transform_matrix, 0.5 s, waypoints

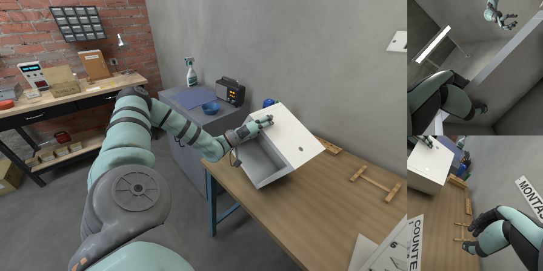R 605 -126 389, 0 0 -100, 64 77 0, 18, tips 12 24 105, 20 55 106, 5 54 106. L 507 318 279, 99 -10 -9, -3 45 -89, 10, tips 14 -27 104, 17 -49 105, 4 -49 105. Base. Head 54 35. Camera 76 74 582, 45 66 -60, 81 -59 -5
right matrix: -0.766 0.643 -0.003 0.605 0.643 0.766 0.000 -0.126 0.003 -0.002 -1.000 0.389; gripper: 0.018; thumb: 0.012 0.024 0.105; index: 0.020 0.055 0.106; middle: 0.005 0.054 0.106
left matrix: -0.132 -0.034 0.991 0.507 -0.888 0.447 -0.103 0.318 -0.439 -0.894 -0.090 0.279; gripper: 0.010; thumb: 0.014 -0.027 0.104; index: 0.017 -0.049 0.105; middle: 0.004 -0.049 0.105
base: 0.000 0.000 0.000
head: 0.942 0.611

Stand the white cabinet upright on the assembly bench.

right matrix: -0.766 0.643 -0.003 0.604 0.643 0.766 0.001 -0.126 0.003 -0.001 -1.000 0.390; middle: 0.005 0.055 0.106
left matrix: -0.138 -0.059 0.989 0.515 -0.954 0.278 -0.117 0.367 -0.268 -0.959 -0.094 0.269; gripper: 0.000; thumb: 0.017 -0.058 0.089; index: 0.017 -0.030 0.096; middle: 0.004 -0.041 0.101
